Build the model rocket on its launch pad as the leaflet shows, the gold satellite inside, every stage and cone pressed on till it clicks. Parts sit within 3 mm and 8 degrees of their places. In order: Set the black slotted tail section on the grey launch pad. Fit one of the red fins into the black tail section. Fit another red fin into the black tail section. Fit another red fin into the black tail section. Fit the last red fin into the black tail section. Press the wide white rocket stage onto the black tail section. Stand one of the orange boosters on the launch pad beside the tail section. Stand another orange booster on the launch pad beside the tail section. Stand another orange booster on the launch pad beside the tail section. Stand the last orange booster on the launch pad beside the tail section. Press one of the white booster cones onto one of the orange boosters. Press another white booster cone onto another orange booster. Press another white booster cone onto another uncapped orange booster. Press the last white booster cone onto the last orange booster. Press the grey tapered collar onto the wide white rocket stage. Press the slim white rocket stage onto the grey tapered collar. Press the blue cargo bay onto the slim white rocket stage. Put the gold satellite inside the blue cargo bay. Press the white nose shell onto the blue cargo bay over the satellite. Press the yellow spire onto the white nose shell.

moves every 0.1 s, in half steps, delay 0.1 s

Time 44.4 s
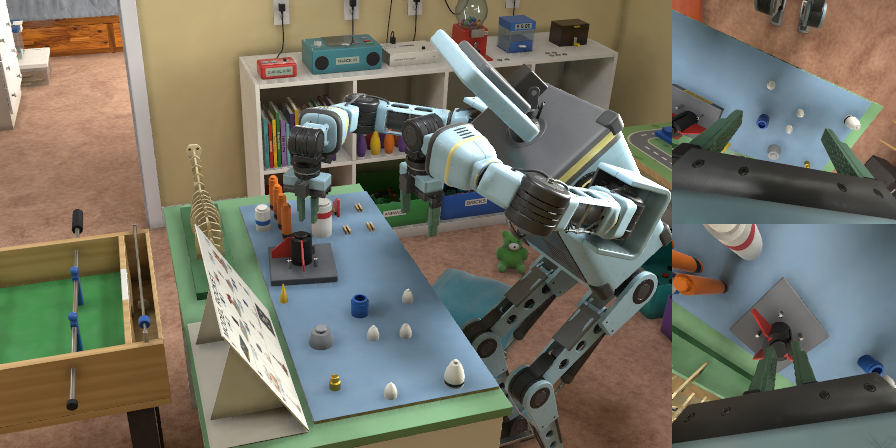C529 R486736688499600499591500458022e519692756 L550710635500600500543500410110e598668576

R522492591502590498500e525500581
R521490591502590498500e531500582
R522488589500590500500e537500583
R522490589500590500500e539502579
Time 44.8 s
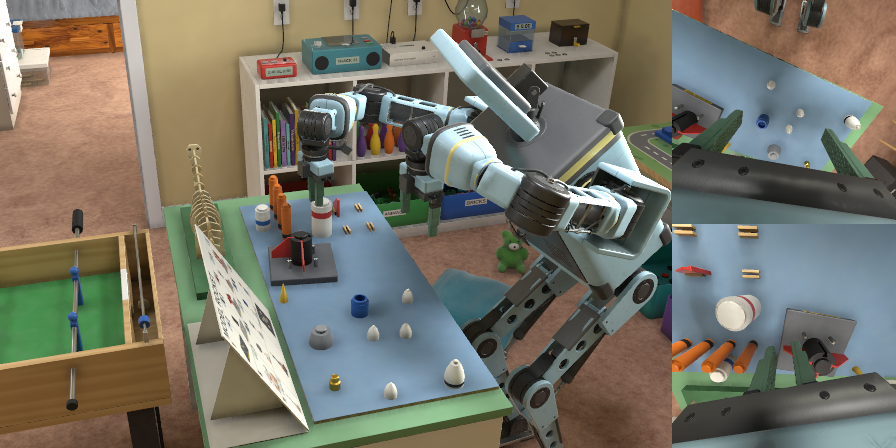C529 R490734708499600499544500410022e524691775 L550711635500600500543500410110e598668576

R522490589500590498500e542504573
R522496589500590498500e546508570
R520504589500590500500e551510566
R520516589500590500500e555514567
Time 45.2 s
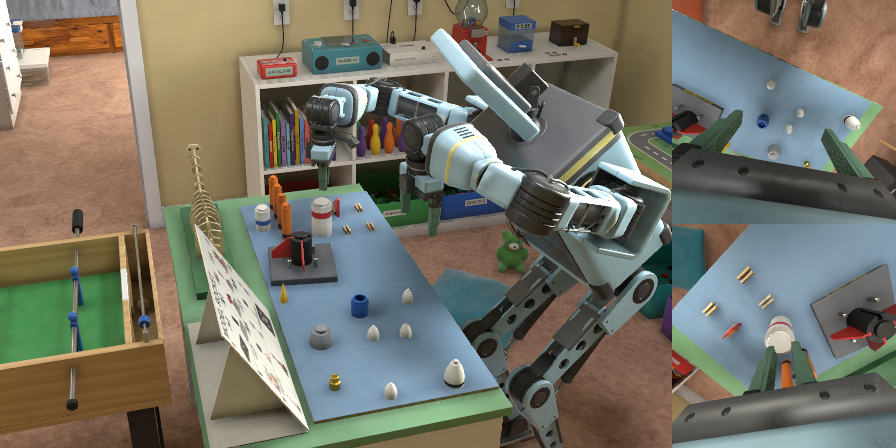C529 R495733728499600499477499403022e534692791 L550710635500600500543500410110e598668576

R522526589500590500500
R522542589500590500500
R520554585502586500500
R518560573502572498500
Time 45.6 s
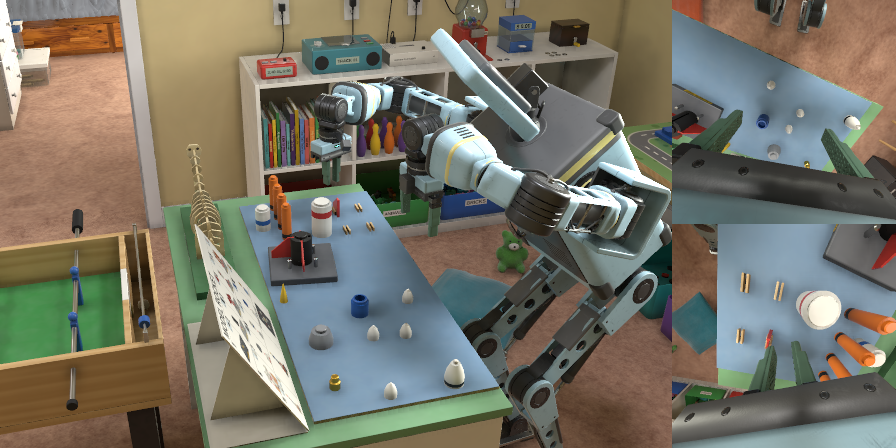C529 R499740748499600499421498439022e547696806 L550710635500600500543500410110e598668576

R514558556500556500500
R508546535500536500500
R504532517500516500500
R500518504
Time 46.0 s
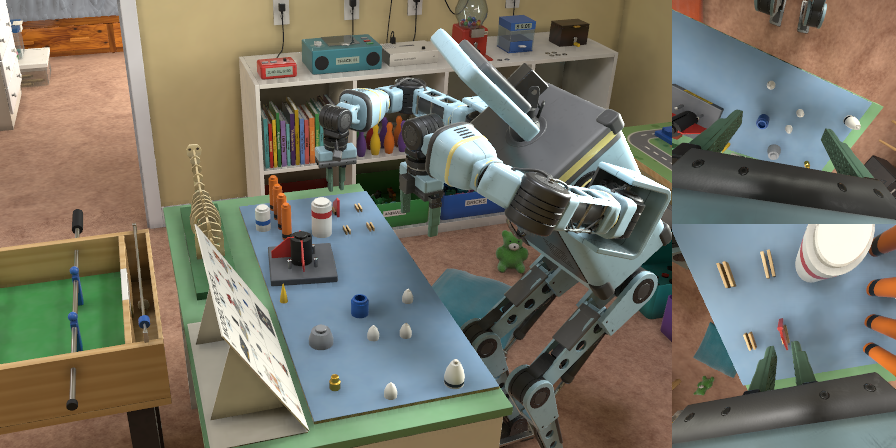C529 R501751758499600499404499472022e556699813 L550710635500600500543500410110e598668576

hold
R500500500500500500500
hold
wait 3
R500516500
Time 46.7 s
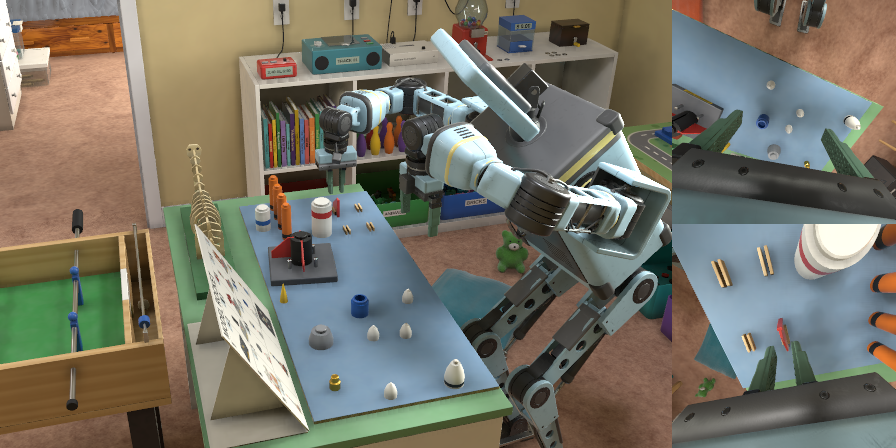C529 R501753758499600500404499473022e557700813 L550710635500600500543500410110e598668576

R500534500
R500544500
R500546500
R502536500
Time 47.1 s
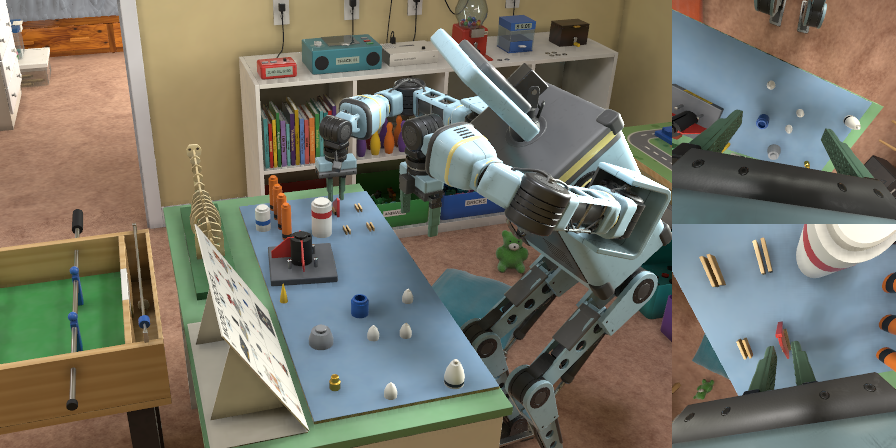C529 R501760758499600499404499472022e557700813 L550710635500600500543500410110e598668576

R502524502
R500514502
hold
R500502498
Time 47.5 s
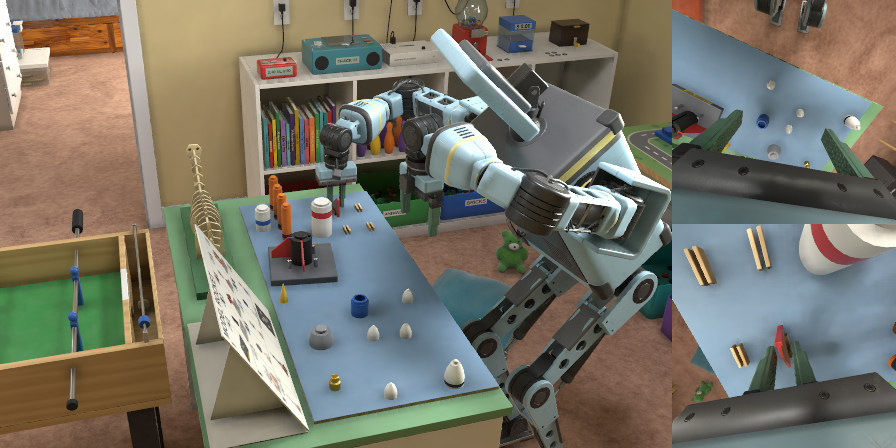C529 R501765759499600499404499473022e557701813 L550710635500600500543500410110e598668576

R500500500500500500478
R500500500
hold
hold
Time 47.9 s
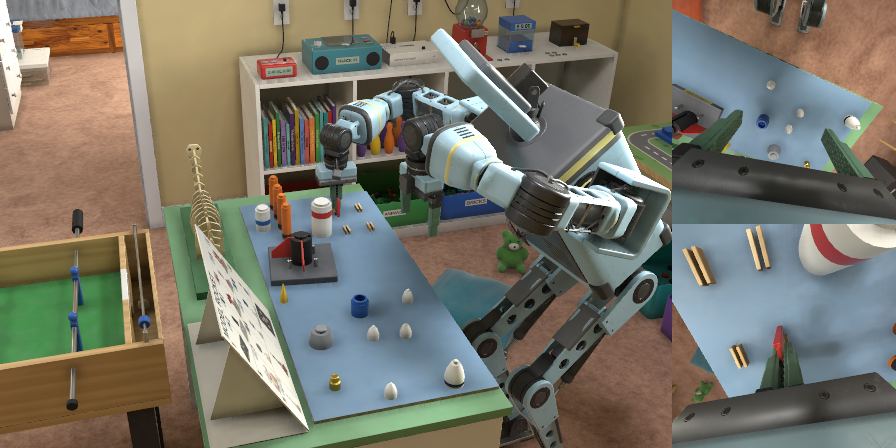C529 R501765758499600499404499473003e556701813 L550710635500600500543500410110e598668576

hold
hold
R500474500
R498448496500494500500
R497430477500462500500
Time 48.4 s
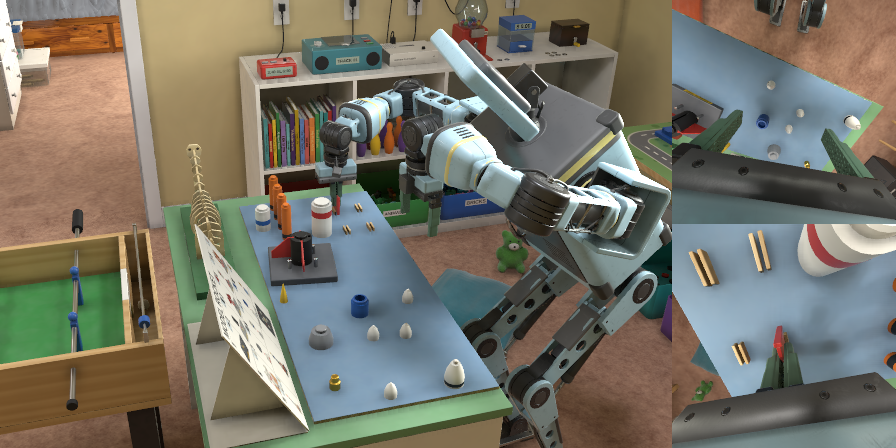C529 R501761758499600499404498472003e557701813 L550711635500600500543500410110e598668576

R495424457500428498500
R492428449500412498500
R492438449500410498500e461482471 Le500502500
R492444449498410500500
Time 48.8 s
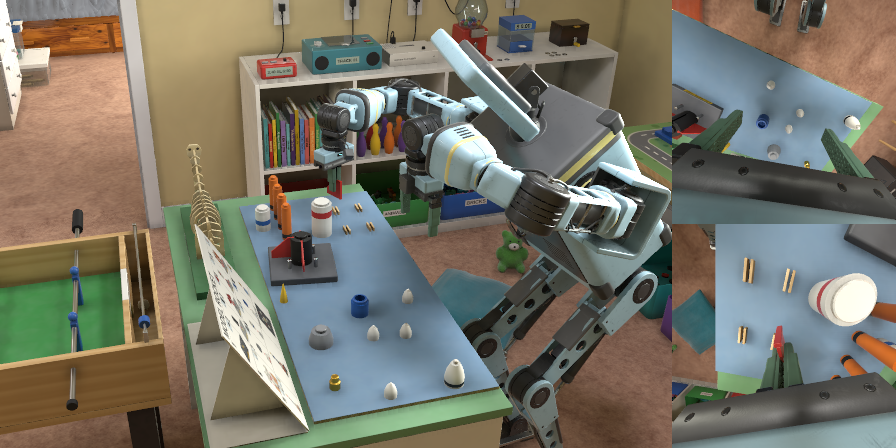C529 R500746749499600499432499427003e551699810 L550711635500600500543500410110e598668576

R492446449498410500500
R494456449500408498500
R494464449500408498500
R492476449500410500500
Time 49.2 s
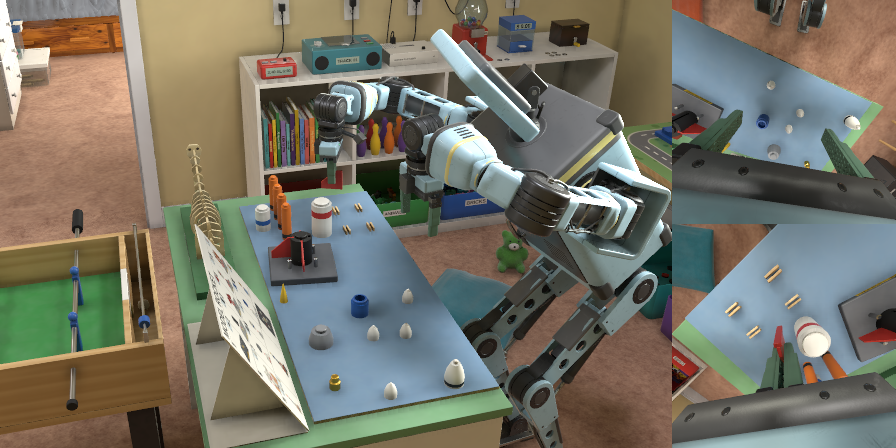C529 R499735738500600500494500400003e543695802 L550710635500600500543500410110e598668577

R492484449498410500500e468488462
R492492451498408500500e468488464
R494498451500408500500e470492464
R494502451500410500500e470496462
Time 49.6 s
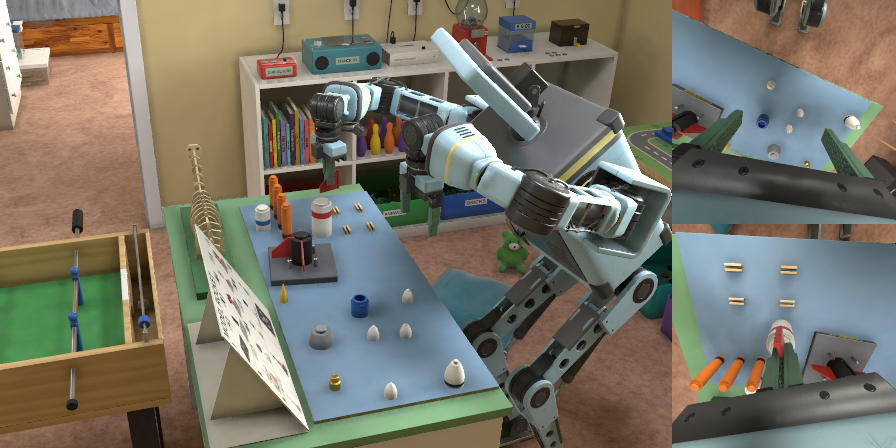C529 R498732727500600500560500420003e536693794 L550710635500600500543500410110e598668576

R492498449500410500500e472494461
R492498449498408500500e474494463
R492500449498408500500e476494461
R494500451500410500500
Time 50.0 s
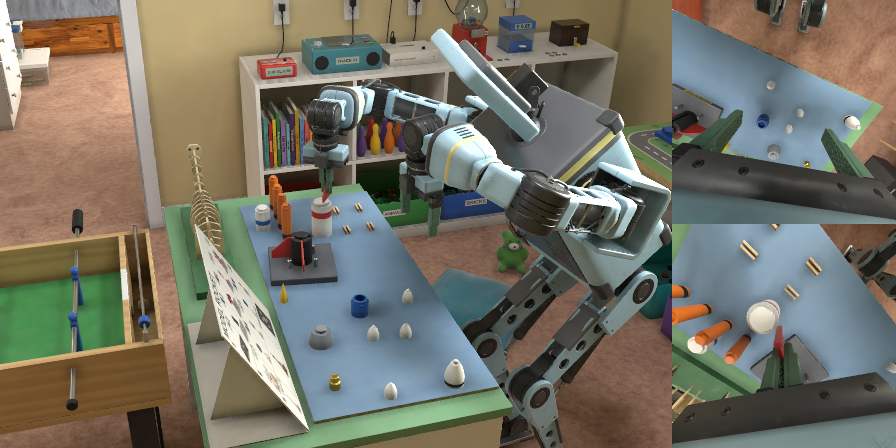C529 R496732716500600500597500476003e530691785 L550711635500600500543500410110e598668576

R494498451500410502500
R492500449498408500500
R492500449498408500500e481496457
R494500449500408500500e485494460
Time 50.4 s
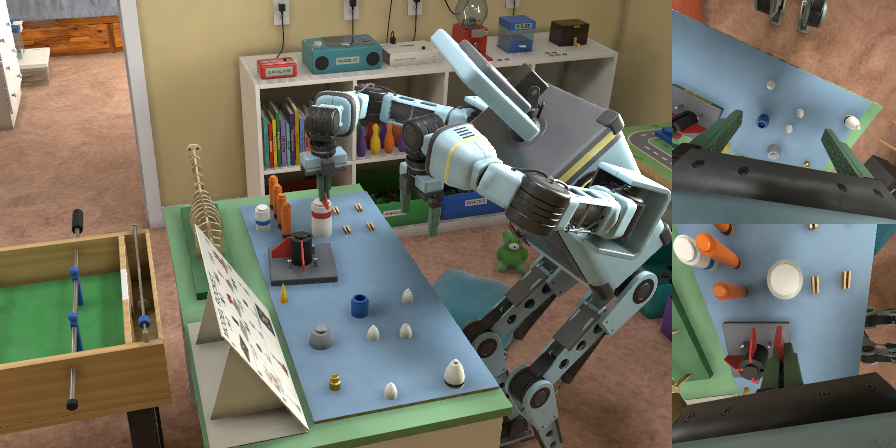C529 R495732705500600500590500544003e525691776 L550710635500600500543500410110e598668576

R494498449500408500500e485496458
R492500449498410500500e485498456
R492502451498410500500
R493504453498414500500
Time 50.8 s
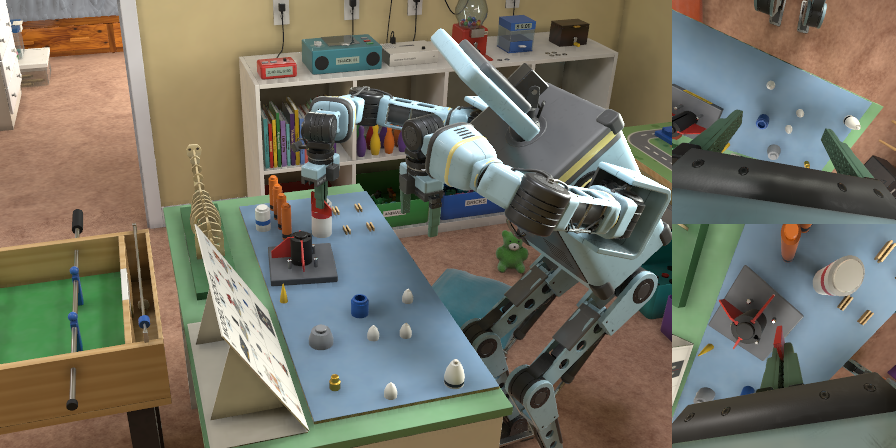C529 R493732693499600500541501591003e521690766 L550711635500600500543500410110e598668576

R495512457498424500500
R496522469498442502500
R498532482500462502500
R499532492500482500500
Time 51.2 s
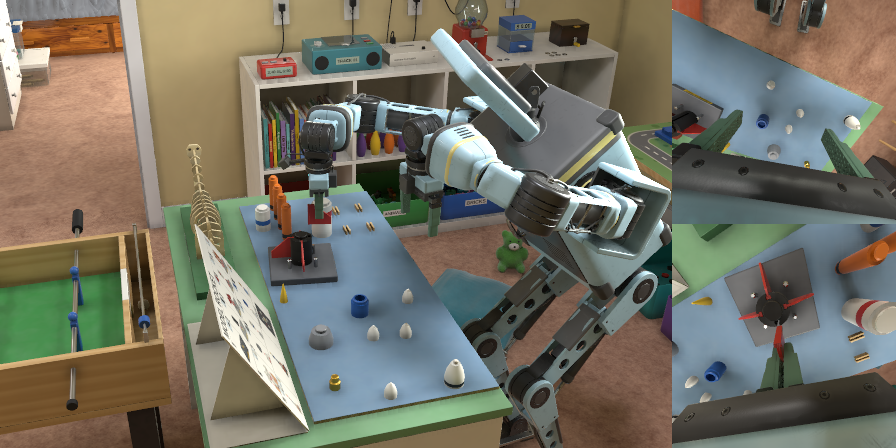C529 R492735685499600499491501600003e519693758 L550710635500600500543500410110e598668576

R500528496e500504500
R500516500e500502502
Re500502502
hold
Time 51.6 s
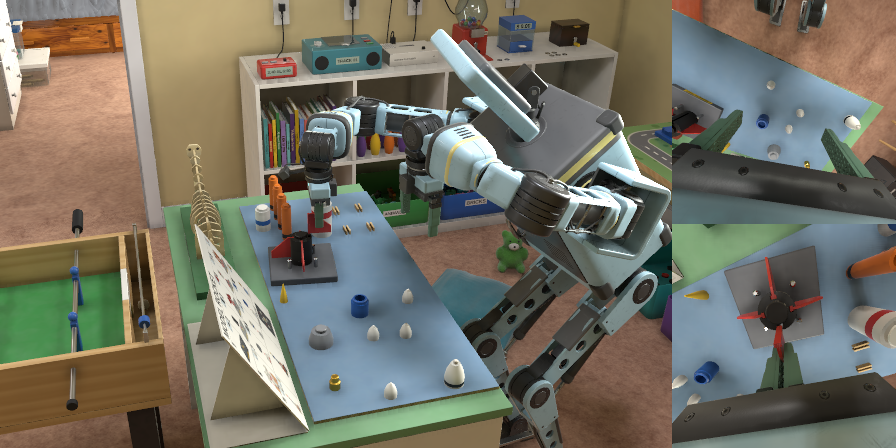C529 R492740685499600499487501599003e519694758 L550711635500600500543500410110e598668576

hold
hold
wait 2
R500506500
R502510500
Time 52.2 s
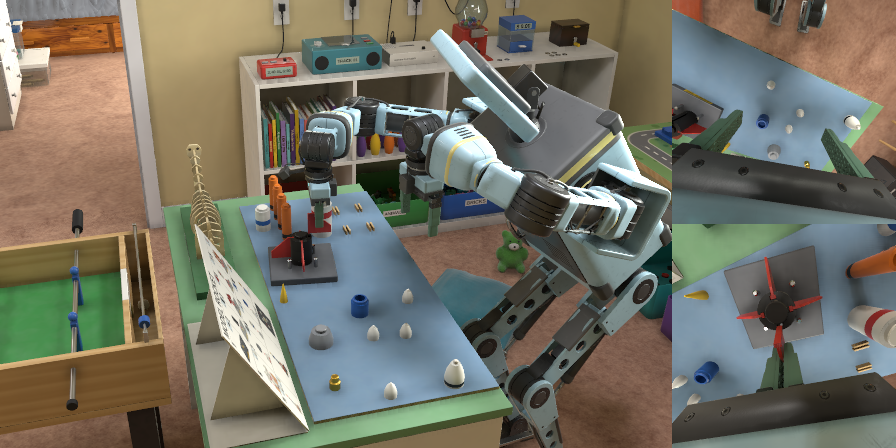C529 R492740685499600499487501599003e519695758 L550710635500600500543500410110e598668576

R500510500
R500506500
hold
hold
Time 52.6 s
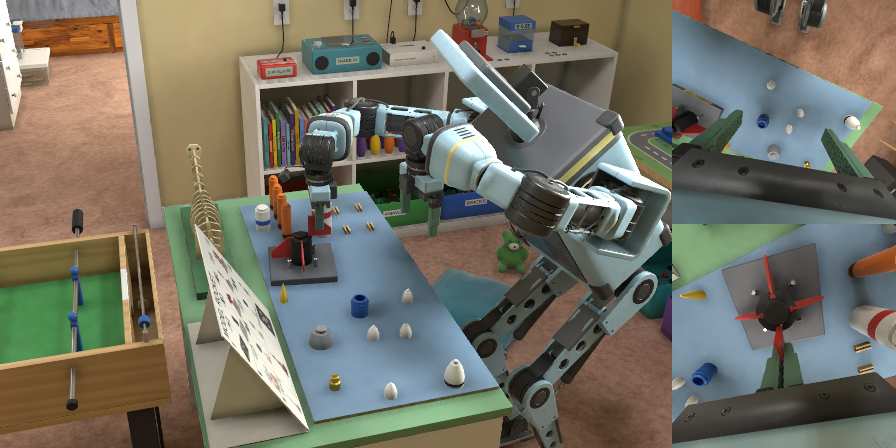C529 R493742685499600499487501599003e519696758 L550711635500600500543500410110e598669576

hold
R500500500500502500500
R500502500500504500500
R500506500500504500500
R500508500
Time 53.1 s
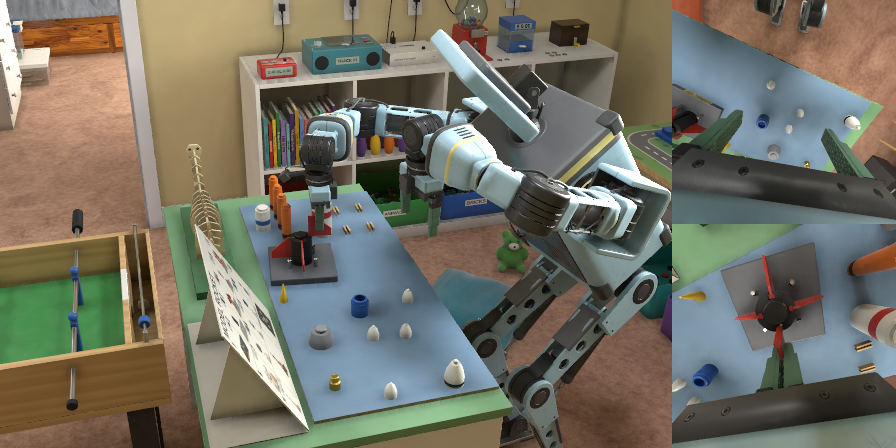C529 R493742685499600499489501599003e519696758 L550710635500600500543500410110e598669576

R500506500
hold
hold
R500518502
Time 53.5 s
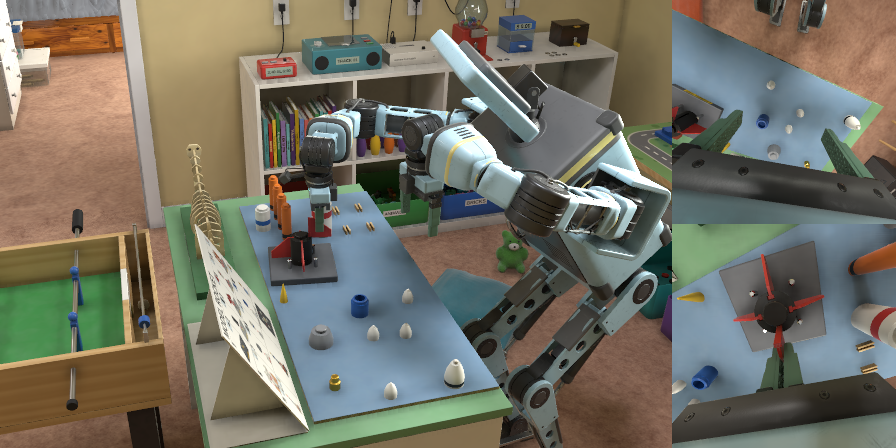C529 R493743685499600499489501599003e519696758 L550710635500600500543500410110e598669576

R500538502500498498500
R500548500
R500548500500498500500
R500542502
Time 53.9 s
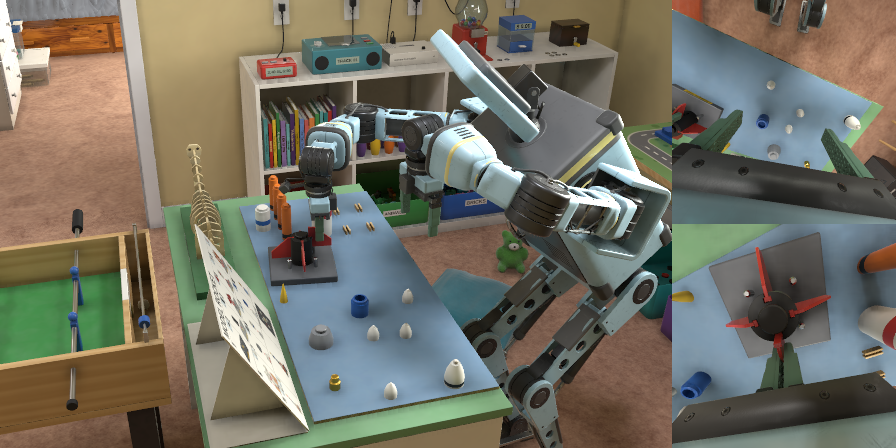C529 R493751685500600499488501599003e519699758 L550711635500600500543500410110e598669576

R500532500500498502500e500508500
R500518500
hold
hold
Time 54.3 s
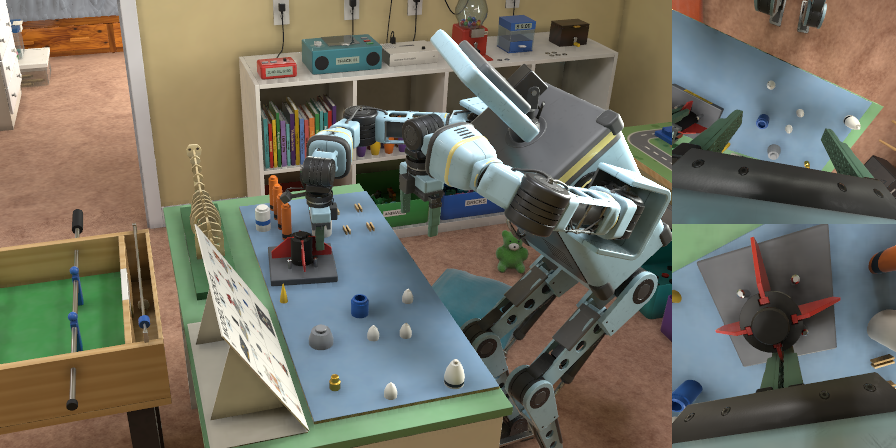C529 R493757685499600499487501599003e519702758 L550710635500600500543500410110e598668576

R500502502500500498519
hold
hold
hold
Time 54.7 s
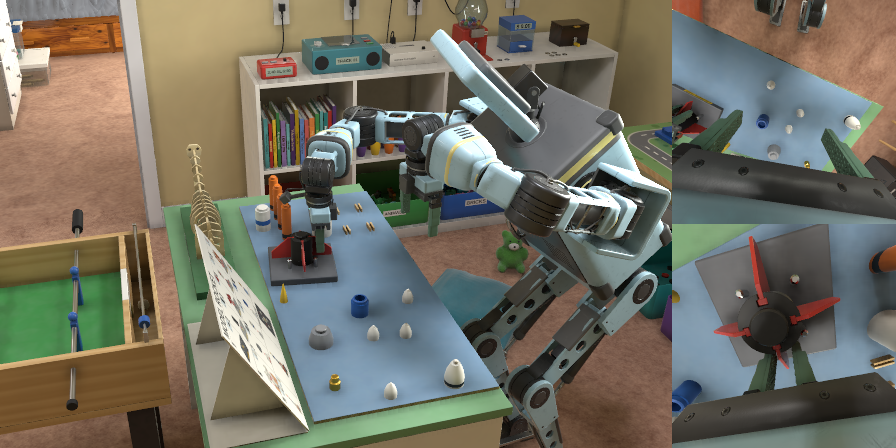C529 R492757685500600499487501599022e519702759 L550711635500600500543500410110e598668576

hold
hold
R500476498
R500450498
R500436498
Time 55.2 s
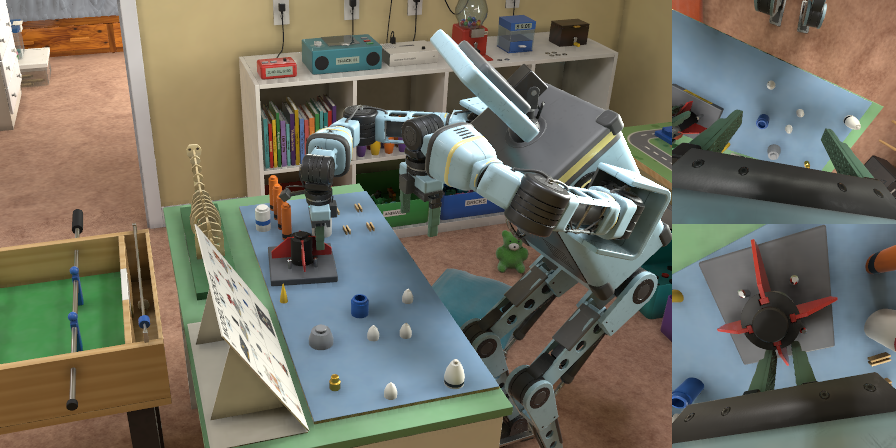C529 R492753685500600499487501599022e519701758 L550711635500600500543500410110e598668576

R501440508500508500500
R499450546500544500500e510472537
R500464589502580500500
R502476605500594500500
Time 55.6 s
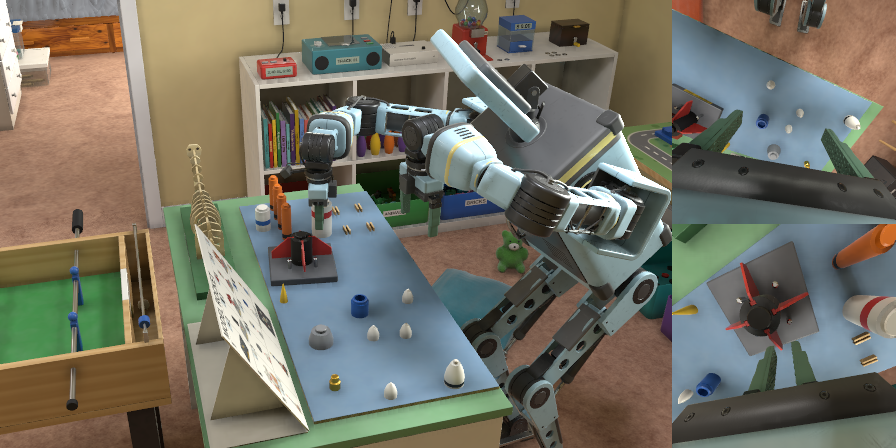C529 R492741692499600499510501600022e520696762 L550710634500600500543500410110e598668576

R502484601500594500540
R501488597500592498540
R499490595500588500540e538496571
R500498589502580500537e539496565
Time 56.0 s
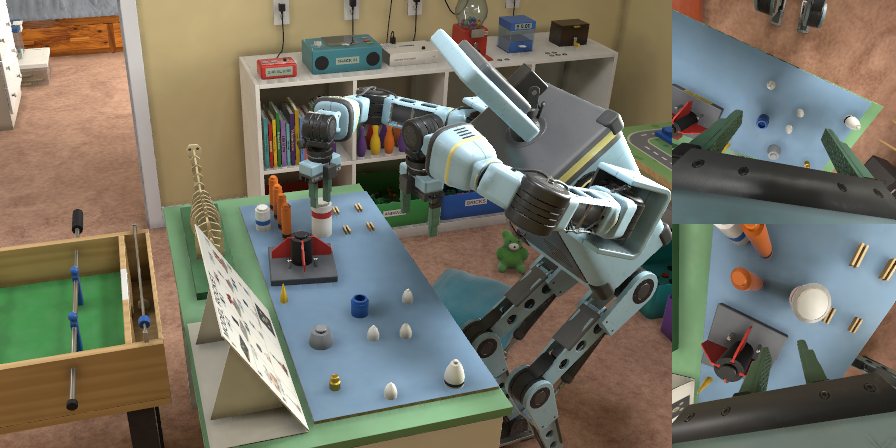C529 R492738714499600499572502569045e527695781 L550711635500600500543500410110e598668576

R501506575502568500500
R500516548500546498500
R499520524500524500500
R499516508
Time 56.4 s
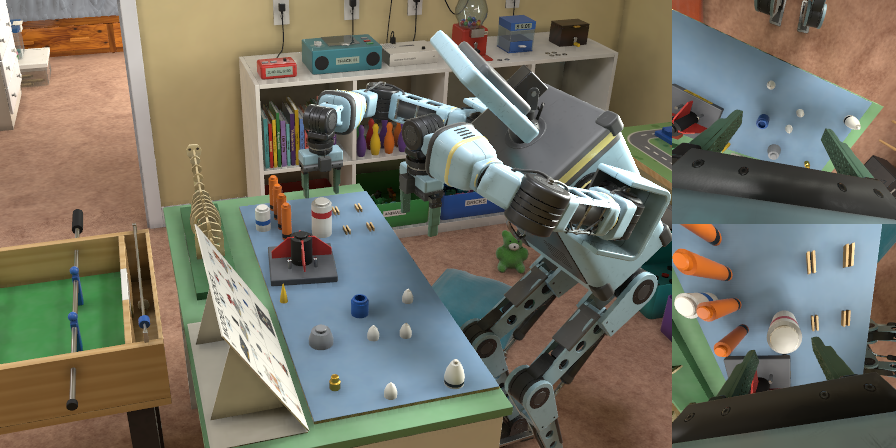C529 R492740728499600499595501532074e534696792 L550710635500600500543500410110e598669577

hold
hold
hold
hold
R500518500
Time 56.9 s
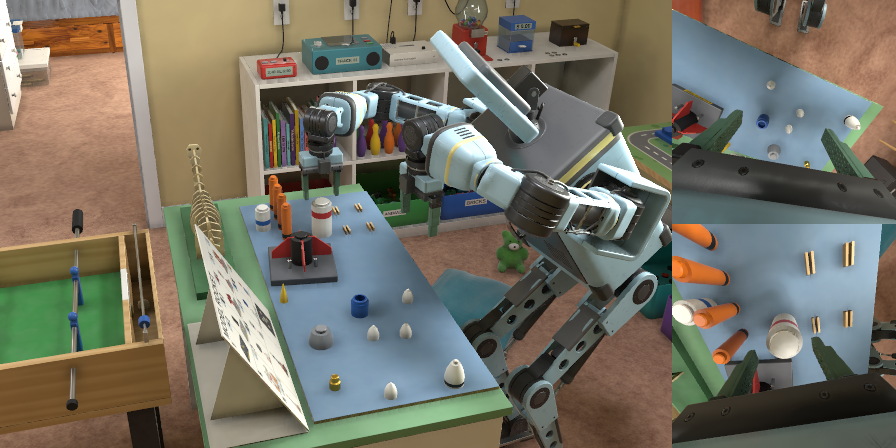C529 R492741728499600499595501531074e534696793 L550710635500600500543500410110e598669577

R502536500
R502546500
R500548502
R500538500
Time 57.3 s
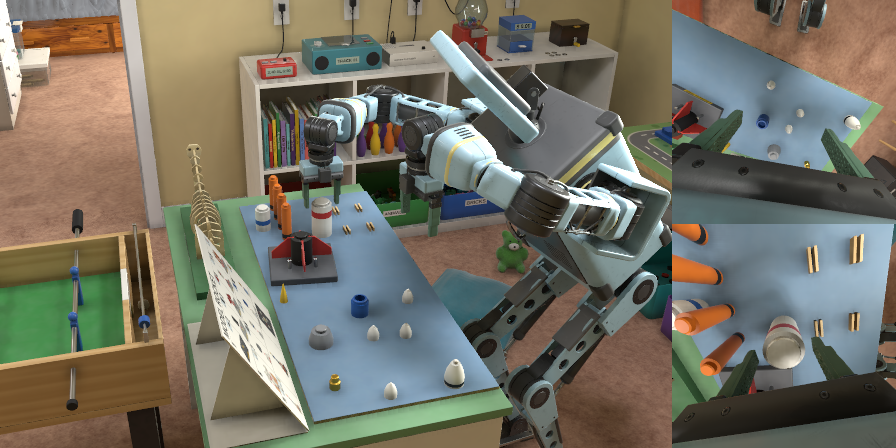C529 R492749728499600499595501531074e535699793 L550710635500600500543500410110e598669577

R500526500
R500514500
R500506500
hold
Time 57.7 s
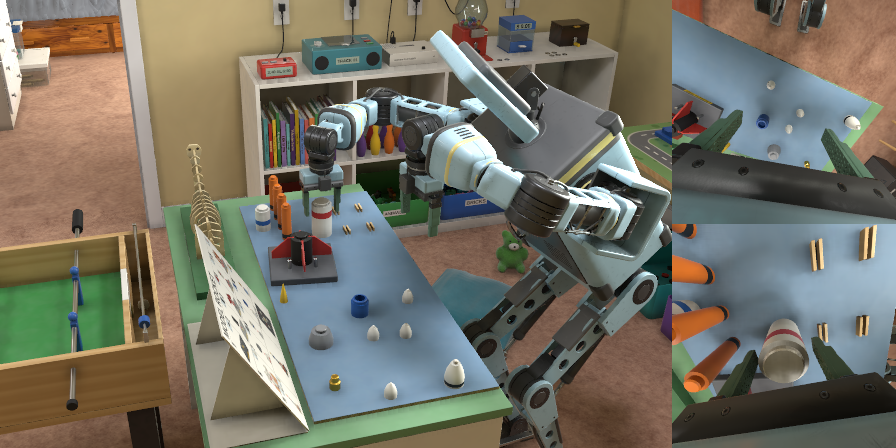C529 R492754728499600499595501531074e535700794 L550710635500600500543500410110e598669577

hold
R500500500500500500460
R500500500500500500460
R500500500500500500460
R500500500500500500460
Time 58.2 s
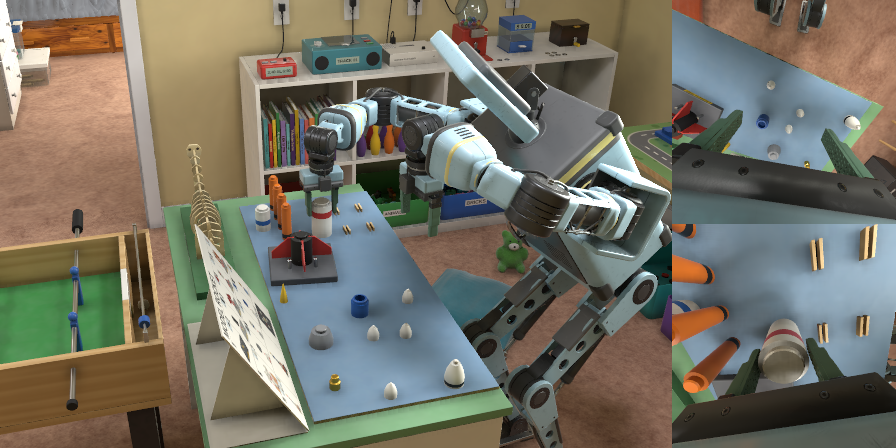C529 R492754728499600499595501531055e535701794 L550710635500600500543500410110e598669577

R500500500500500500490
R500500500500500500490
R500500500500500500490
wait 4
R499476494500504500500
R496450483500512500500e490480485
R489430460500530500500e474472463
